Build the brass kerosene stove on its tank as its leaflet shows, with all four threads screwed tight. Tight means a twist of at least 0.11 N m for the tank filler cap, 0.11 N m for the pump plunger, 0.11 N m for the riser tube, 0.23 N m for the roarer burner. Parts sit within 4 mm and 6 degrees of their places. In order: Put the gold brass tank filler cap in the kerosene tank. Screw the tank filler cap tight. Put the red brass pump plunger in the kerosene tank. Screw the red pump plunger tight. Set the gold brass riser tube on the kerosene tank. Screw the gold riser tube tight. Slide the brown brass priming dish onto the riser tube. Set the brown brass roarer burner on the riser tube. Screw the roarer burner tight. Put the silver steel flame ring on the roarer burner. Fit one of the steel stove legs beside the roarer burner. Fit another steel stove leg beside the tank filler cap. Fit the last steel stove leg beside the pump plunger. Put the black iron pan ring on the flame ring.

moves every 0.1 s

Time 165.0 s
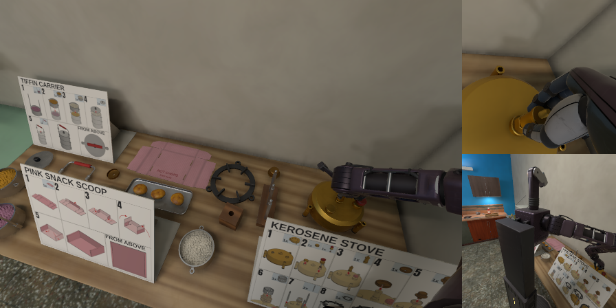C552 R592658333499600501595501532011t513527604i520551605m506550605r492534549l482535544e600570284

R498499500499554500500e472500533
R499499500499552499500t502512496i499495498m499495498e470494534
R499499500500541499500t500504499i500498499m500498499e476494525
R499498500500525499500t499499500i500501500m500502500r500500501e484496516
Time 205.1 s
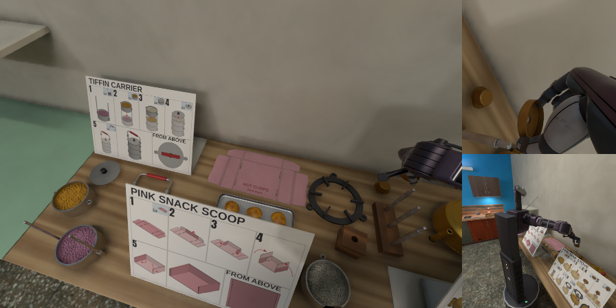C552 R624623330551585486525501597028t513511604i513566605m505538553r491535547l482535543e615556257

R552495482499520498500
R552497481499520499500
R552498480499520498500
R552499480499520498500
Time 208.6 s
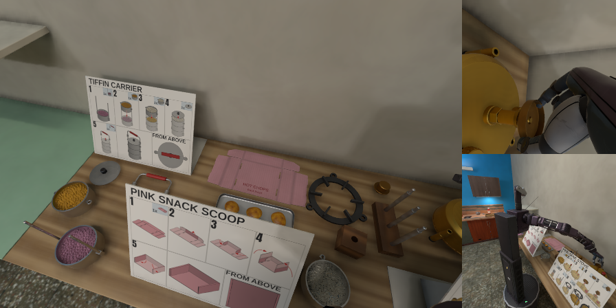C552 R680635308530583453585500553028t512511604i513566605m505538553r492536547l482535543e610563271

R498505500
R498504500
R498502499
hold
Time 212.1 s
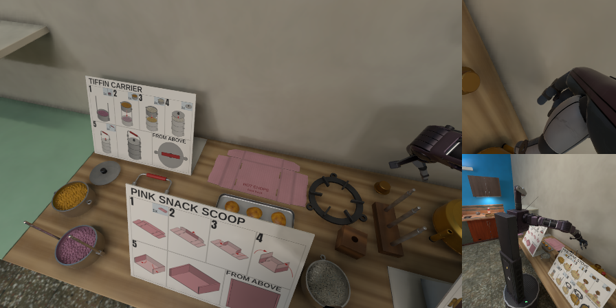C552 R635630340554580474521517596035t512507604i512571605m505537562r492534555l482532550e611557270

hold
hold
hold
hold
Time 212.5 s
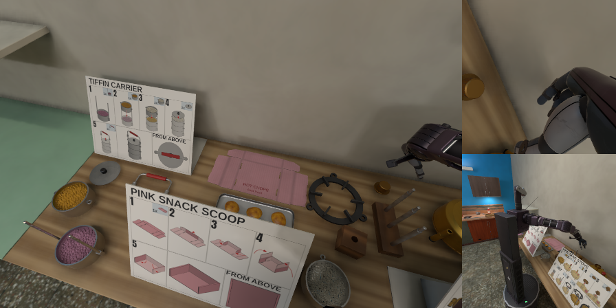C552 R634630341553581474519518596035t512507604i512571605m505537562r492534555l482532550e611557271

hold
hold
R500499499
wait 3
Ri500501500m500500501
Rt500496501i502506501m499501510
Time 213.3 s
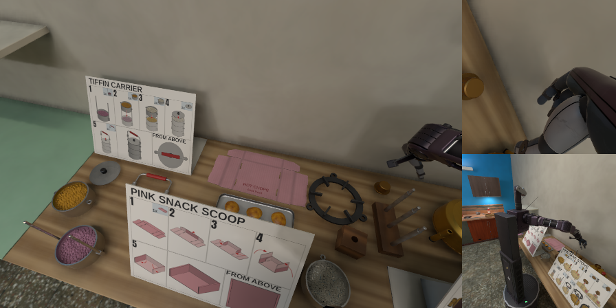C552 R634630341553581474519518596035t512507605i512572605m505536563r492534555l482532550e611557270

Rt500490501i504509501m499509527
Rt500486499i505514499m499533539
Rt500488498i505512498m501550531
Rt500492498i504508498m501544515
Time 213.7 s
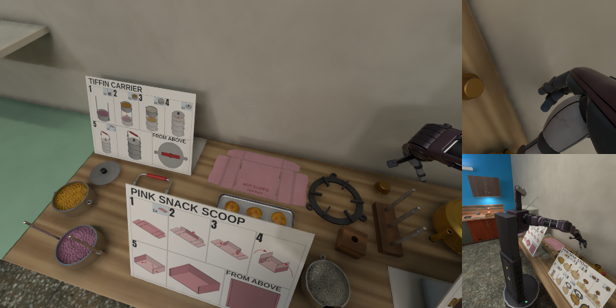C552 R634630341553581474519518596076t512493604i518588605m505574605r492534555l482532550e611557270

Rm501524503
Rm500509500
hold
B499498500
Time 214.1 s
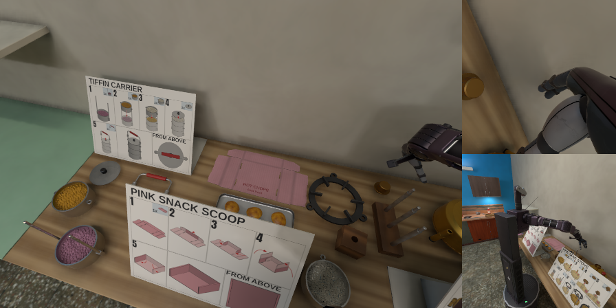C552 R634630341553581474519518596081t512490603i520589604m505590606r492534555l482532550e611557270

B497492500
B494483500
B490473500
B486465499
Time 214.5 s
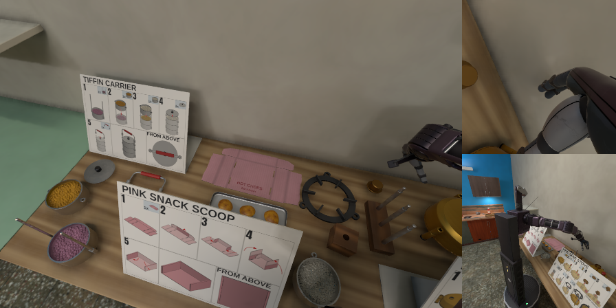C552 R635630341553580474520518596081t512490603i520589604m505590606r492534555l482532550e610557271

B483457499
B482452499
B481447500
B480446500
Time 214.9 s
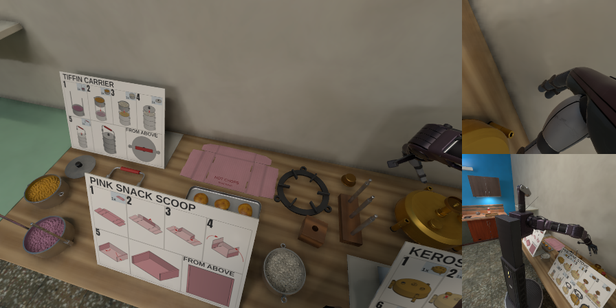C552 R635630341553581474519518596081t512490603i520589604m505590606r492534555l482532550e608557271

B479444499
B479445499
B480447499
B481451499
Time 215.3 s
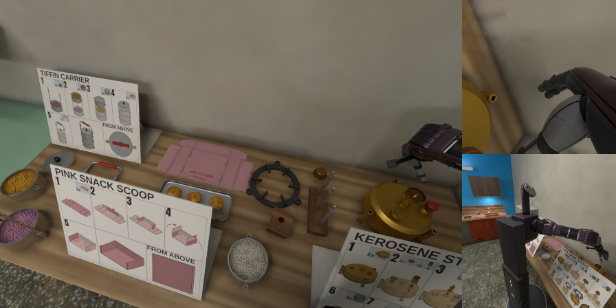C552 R634630341553581474519518596081t512490603i520589604m505590606r492534555l482532550e608557271

B483457499
B486463500
B489471500
B492480500
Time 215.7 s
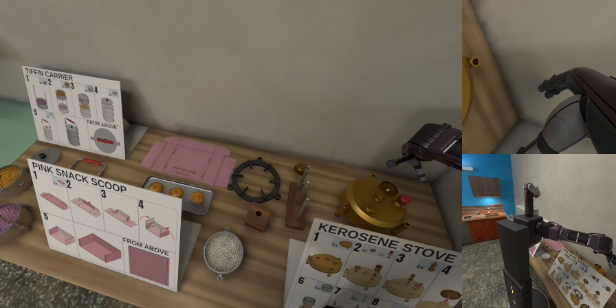C552 R634630341553581475519518596081t512490603i520589604m505590606r492534555l482532550e609557271

B496490500
R497499500
hold
hold
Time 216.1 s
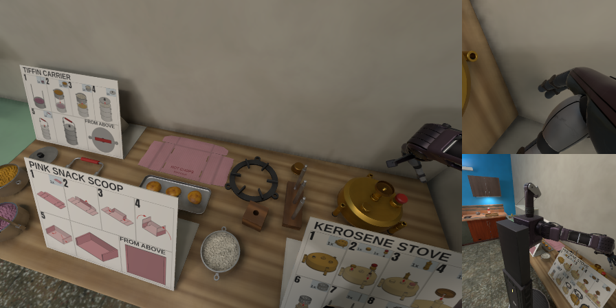C552 R634630341553581474519518596081t512490603i520589604m505590606r492534555l482532550e611557270

hold
hold
hold
hold
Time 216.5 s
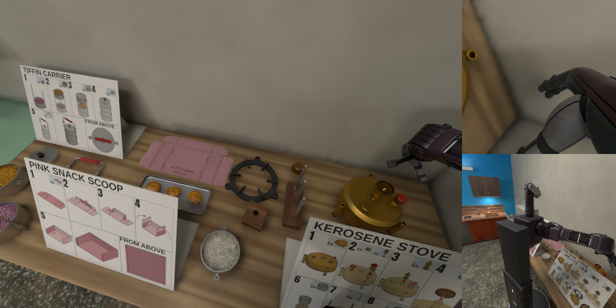C552 R634630341553581474519518596081t512490603i520589604m505590606r492534555l482532550e610557271

R497499501500499499500t500501500i500499500m500499499
R491501506503496496500t500511501i500485501m500488499
R483502511506492493500t500516501i500485501m500488500
R477502514509489492500t500514500i500487500m500487500
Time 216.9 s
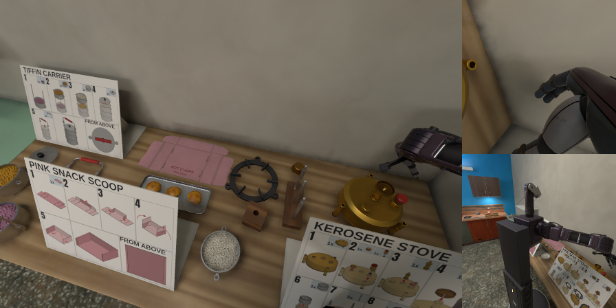C552 R630631344560578483513511598063t512502605i520575605m505579605r492534555l482532550e610558271

R475501513511487493500t500503500i500499500m500498500
R477501509513486495500t500508500i500495500m500494500r500500499l500501499
R479499506514486496500t500503500i500498500m500499500r500499500l500500501
R480498504514486497500t500508500i500495500m500497500l500501500
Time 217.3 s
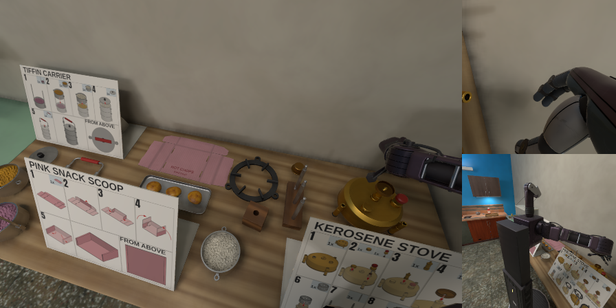C552 R621631349566574509494493600051t512509604i520571605m505574605r492534555l482533550e611560270

R479497504514485498500t500499500i500501500m500498500r500500501l500500501
R478497504513484499500t500498500i500501500
R477497504512483499500i500501500
R476497503511482500500
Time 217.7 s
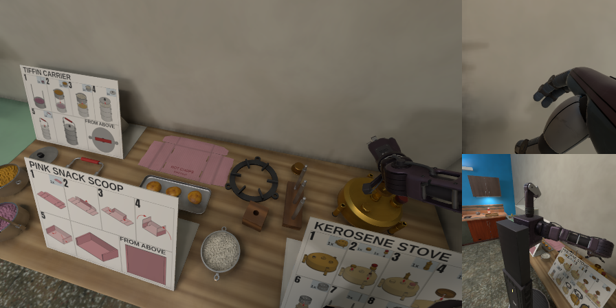C552 R613629352562569537472476593052t512508604i520572605m505572605r492534556l482533550e612561266

R475496504509481500500
R474496505507481501500
R473497506506481502500
R471498506504480503500
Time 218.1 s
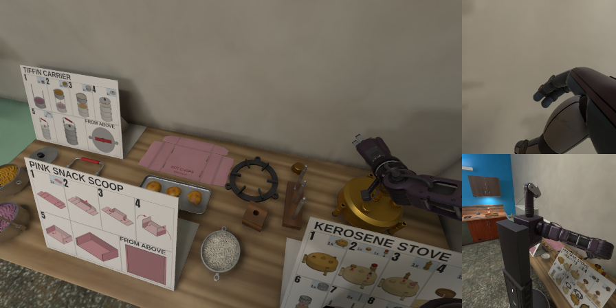C552 R601628355548565559449466579052t512507604i520571605m505572605r492534556l482533550e613562264

R468498508501480503500
R466499508497481504500
R464499510495481504500e497499509
R464500510491483505500e495499514
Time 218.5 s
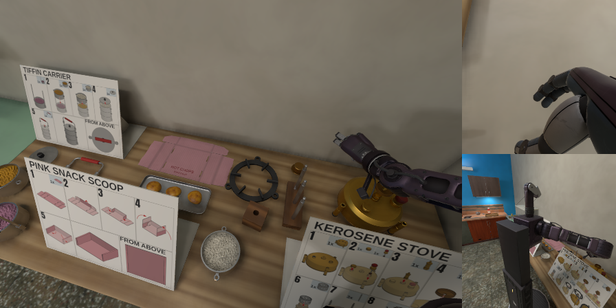C552 R587628358527570566431466564052t512507604i520571605m505572605r492534556l482533550e612563266

R463501511488485505500e493500518
R463503511485488506500e491500521
R465506510483490506500
R467511510482492505500
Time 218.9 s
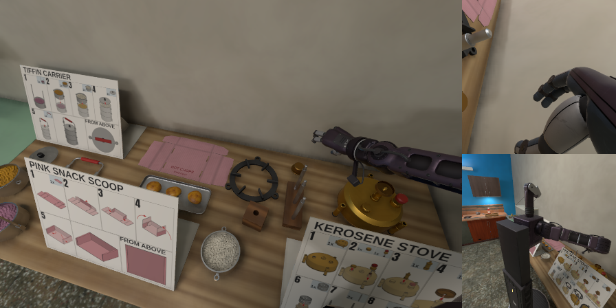C552 R573631362510585552423474558052t512507604i520571605m505572605r492534556l482533550e608562275

R471515509481495505500
R477519508480497504500
R483522506480498504500
R488525505480499503500
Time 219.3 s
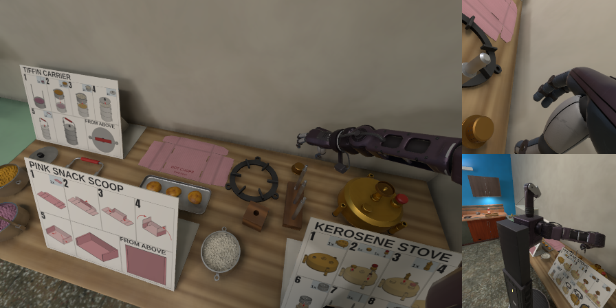C552 R564640365503597526422486561052t512507604i520571605m505572605r492534556l482533550e600563287

R492526504480501503500
R495525503482501502500
R496522502484501502500
R498512500490501501500
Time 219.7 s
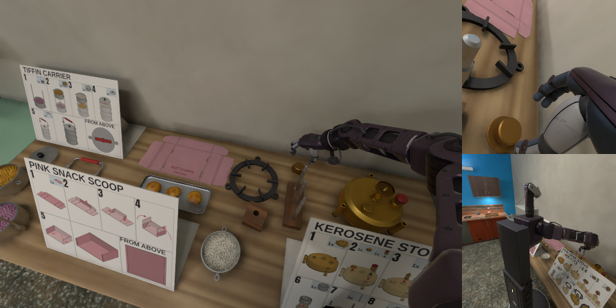C552 R562651365500600501423499563052t512507604i520571605m505572605r492534556l482533550e589569296

R499504499
hold
hold
R500509498
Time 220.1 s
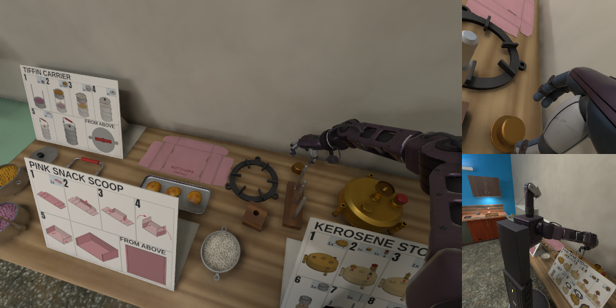C552 R562651365500600500423500564052t512507604i520571605m505572605r492534556l482533550e588570298

R500519498
R500522498
R500520498t500501500
R500518498t501506500i500497500m500497500r500500499l500500499
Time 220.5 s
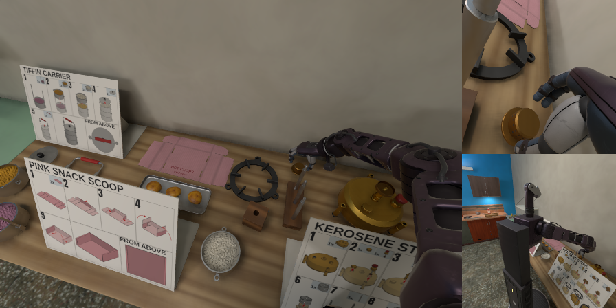C552 R563660365500600500423500564052t512508604i520571605m505572605r492534556l482533550e584577298

R499516499t500503500l501500500
R499510499t500506500i500497500
Rt500499500i500499500
hold
Rt500505500i500494500m500494500
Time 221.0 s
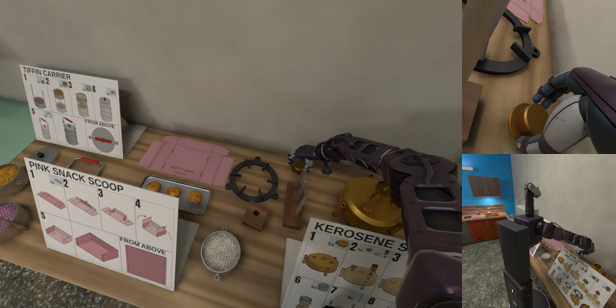C552 R563664365500600500423500564045t513511604i520568605m505569605r492534555l483533550e581581298

Rt500510500i500489500m500488500
Rt500502500i500499500m500499500
Rt500506499i500498500m500498499l500500499
Rt501511498i499497499m500498499r500500498l500500498
